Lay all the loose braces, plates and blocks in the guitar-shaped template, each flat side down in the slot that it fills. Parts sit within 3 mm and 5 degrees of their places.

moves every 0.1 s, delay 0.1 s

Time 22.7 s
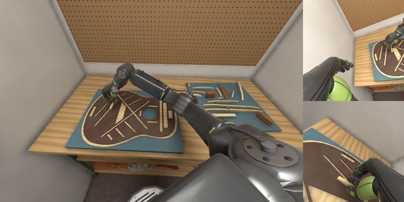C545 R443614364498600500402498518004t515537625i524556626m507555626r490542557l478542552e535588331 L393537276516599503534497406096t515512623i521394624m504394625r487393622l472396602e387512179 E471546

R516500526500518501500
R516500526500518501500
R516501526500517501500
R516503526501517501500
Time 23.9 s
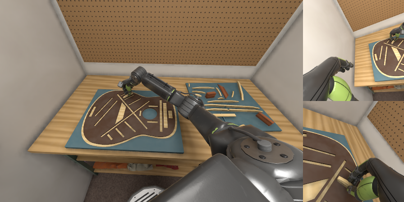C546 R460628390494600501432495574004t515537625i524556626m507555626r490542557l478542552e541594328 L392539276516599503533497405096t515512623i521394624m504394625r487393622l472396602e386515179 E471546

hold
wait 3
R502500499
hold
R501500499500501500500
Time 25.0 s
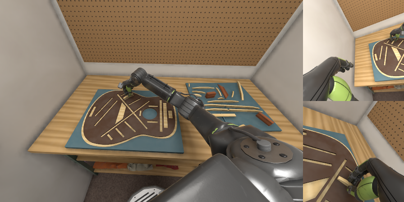C545 R459626391494600502432495573004t515537625i524556626m507555626r490542557l478542552e541592330 L393537276516599503534497406096t515512623i521394624m504394625r487393622l472396602e387512179 E471546

R500506506
R500506502
R500506499
R500505499
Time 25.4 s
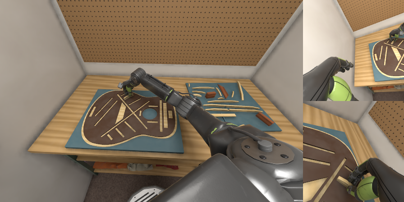C546 R460631392496600501433497574004t515537625i524556626m507555626r490542557l478542552e539594328 L392539276516599503533497405096t515512623i521394624m504394625r487393622l472396602e386515179 E471546

R501503499
R502502499
R502501500
R501501501
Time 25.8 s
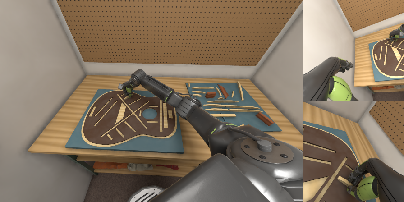C546 R460632392496600501433497574004t515537625i524556626m507555626r490542557l478542552e539594328 L392539276516599503533497405096t515512623i521394624m504394625r487393622l472396602e386515179 E471546

hold
R502500500
R502500499
R501501499
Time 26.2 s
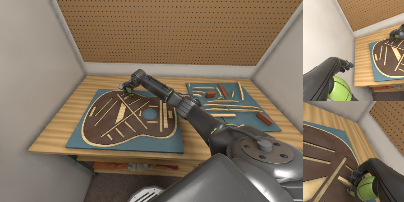C546 R460632392496600501433497574004t516537625i524556626m507555626r490542557l478542552e539594328 L392539276516599503533497405096t515512623i521394624m504394625r487393622l472396602e386515179 E471546

R500501499
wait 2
Rt501504499i500498499m499498499
Rt501500500i500499500m500499500
Rt500498500i500502500m500502500
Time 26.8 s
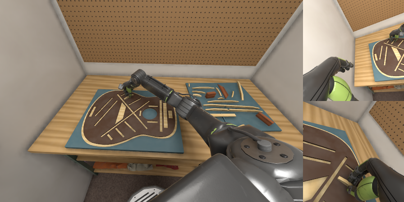C545 R459630393496600501432497573004t516536625i524556626m507555626r490542557l478542552e539592330 L393537276516599503534497406096t515512623i521394624m504394625r487393622l472396602e387512179 E471546

Rt500496500i500504500m500504500
Rt499492499i500509499m500510499r500500502l500500502
Rt499492499i500507499m500508499l500499504
Ri500503500m500504500r500498506
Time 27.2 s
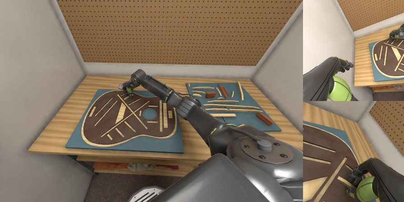C545 R459630393496600501432497573013t516532625i524561626m507560626r490542558l478541552e539592330 L393537276516599503534497406096t515512623i521394624m504394625r487393622l472396602e387512179 E471546

Rt500499500r500499504l501498503
Rt500502500r500501503l501499503
Rr500500502l501499503
R501498499t500503501r500500502l500500502
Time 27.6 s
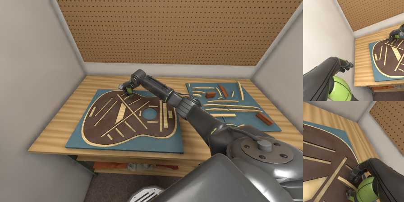C545 R459630393496600501432497573021t515528624i524564626m507564626r490542563l479539558e539592330 L393537276516599503534497406096t515512623i521394624m504394625r487393622l472396602e387512179 E471546

R501496499t500501501
R501493500t500501500r500499501l500500501
R500489499r500499501
R508481500500502500500
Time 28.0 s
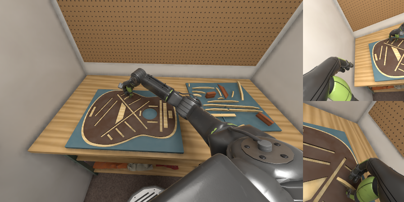C546 R460630392496600501433497574019t515530625i524564626m507564626r490541565l478539559e539594328 L392539276516599503533497405096t515512623i521394624m504394625r487393622l472396602e386515179 E471546

R521471501500504499500r500500501
R535471503500507499500
R546479504500509500500e535495502
R551490505499510500500e540496499
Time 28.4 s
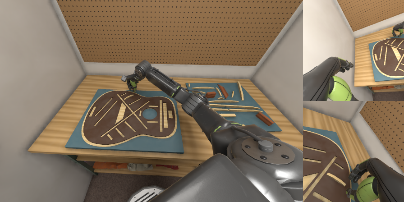C545 R470617395497600502438497579019t515530624i524564626m507564626r490540566l478539560e545589332 L393537276516599503534497406096t515512623i521394624m504394625r487393622l472396602e387512179 E471546

R553496505499510499500
R553499505500511499500
R553500505500511499500
R553500505499510499500
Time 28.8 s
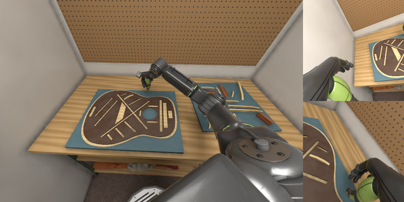C546 R496617396497600502453497588019t515530624i524564626m507564626r490540566l479539560e565590328 L394538276516599503532497405096t515512623i521394624m504394625r487393622l472396602e387514179 E471546

R553500505499510499500
R552500506500511500500
R553500506500511500500
R553500505500511499500
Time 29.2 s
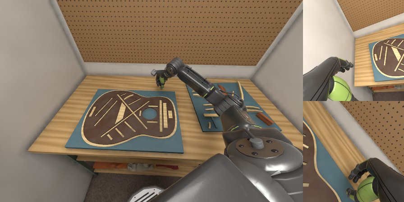C546 R519617399498600502468498595019t515530624i524564626m507564626r490540566l479539560e579588323 L394538276516599503532497405096t515512623i521394624m504394625r487393622l472396602e387514179 E471546

R552500505500511499500
R552500506499511499500
R553500506499510499500
R553500505500510500500
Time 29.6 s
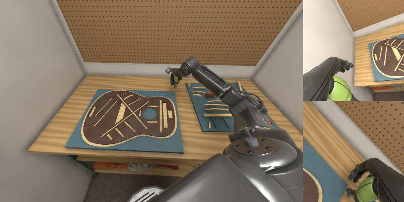C546 R538615398499600501482499598019t515530624i524564626m507564626r490540566l479539560e589583315 L392537272516599503533497406096t515512623i521394624m504394625r487393622l472396602e386513175 E471546

R552500505500511500500
R552500506500511499500e519483489
R552500506500511499500
R553501506500511499500
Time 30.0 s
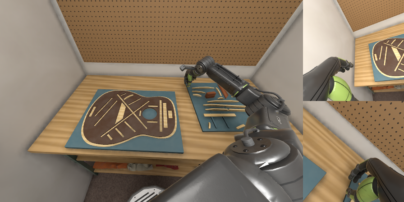C546 R562615401500600501498499600019t515530624i524564626m507564626r490540566l479539560e598576310 L392537272516599503533497406096t515512623i521394624m504394625r487393622l472396602e386513175 E471546

R552503506500510500500
R548507505500509500500
R541511504500508499500
R528515503500506499500
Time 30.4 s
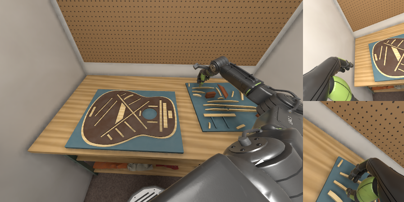C546 R583618404500600501513499599019t515530624i524564626m507564626r490540566l479539560e604571306 L392537272516599503533497406096t515512623i521394624m504394625r487393622l472396602e386513175 E471546

R514515501
R504512500500501500500
R501506499500501500500
R500502499
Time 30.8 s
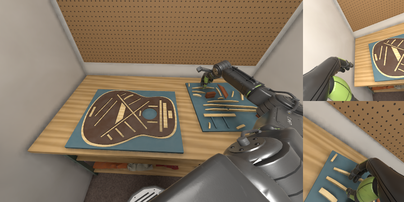C546 R592624407500600500518500598019t515530624i524564626m507564626r490540566l479539560e606574308 L394539276516599503532497405096t515512623i521394624m504394625r487393622l472396602e387514179 E471546

hold
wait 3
R498500500
hold
hold
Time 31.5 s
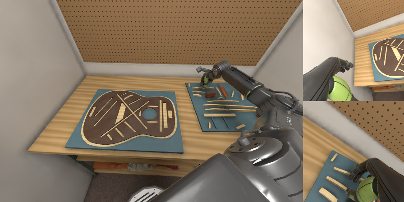C546 R589623405500600501518499598019t515530624i524564626m507564626r490540566l479539560e604573306 L392537272516599503533497406096t515512623i521394624m504394625r487393622l472396602e386513175 E471546

R500501499
hold
R500501499
R498505501
R496511503
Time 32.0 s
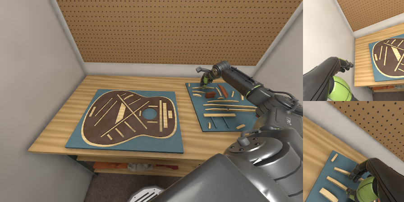C546 R589623405500600501518499598019t515530624i524564626m507564626r490540566l479539560e604573306 L392537272516599503533497406096t515512623i521394624m504394625r487393622l472396602e386513175 E471546

R495516503500501500500
R496518502
R498518501
R499517500
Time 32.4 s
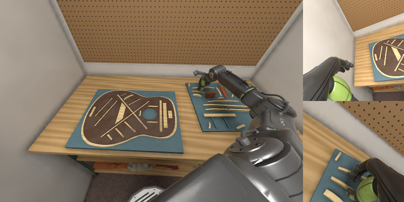C546 R590632408500600500520500598019t515530624i524564626m507564626r490540566l479539560e603579309 L394539276516599503532497405096t515512623i521394624m504394625r487393622l472396602e387514179 E471546

R500514500
R500510500
R500506499
hold
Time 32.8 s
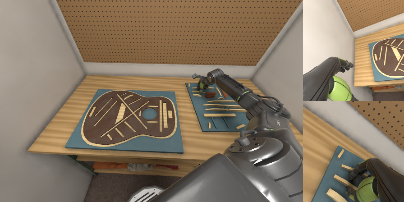C546 R590637408500600500520500598019t515530624i524564626m507564626r490540566l479539560e602581309 L394539276516599503532497405096t515512623i521394624m504394625r487393622l472396602e387514179 E471546

hold
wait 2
Rt500505500i500494500m500494500
hold
Rt500505500i500493500m500494500
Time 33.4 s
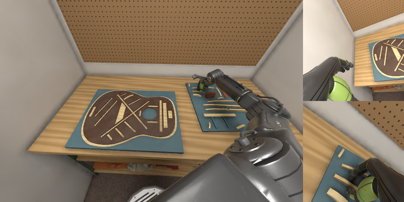C546 R587636406500600500519500598011t515534624i524560626m507560626r490540566l479539560e599580307 L392537272516599503533497406096t515512623i521394624m504394625r487393622l472396602e386513175 E471546

Rt500505500i500493500m500494500
Rt500504500i500493500m500494500
Rt500501499i500497499m500498499
Rt500506498i499496498m499498498r500500499l500500499
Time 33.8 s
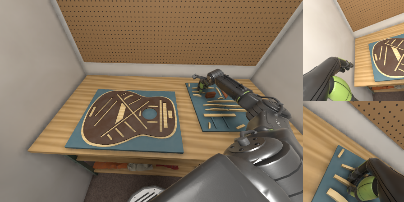C546 R587636406500600500519500598005t515535625i525555627m507555627r490540566l479539560e599580307 L392537272516599503533497406096t515512623i521394624m504394625r487393622l472396602e386513175 E471546

Rt501510497m499497498r500500497l501500497
R500500499
R500496499i499496498m500496498r500500497l501500497
R500491500r500500497
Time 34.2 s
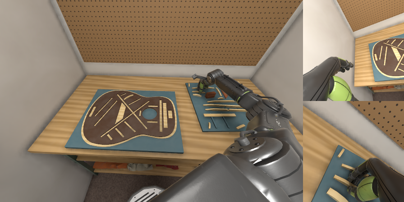C546 R590636408500600500520500598004t515536625i524555626m506556626r490540563l479539557e602581309 L394539276516599503532497405096t515512623i521394624m504394625r487393622l472396602e387514179 E471546

R499485500r500500497l500500498
R499480499
R500473499r500501497l500501498
R500470499
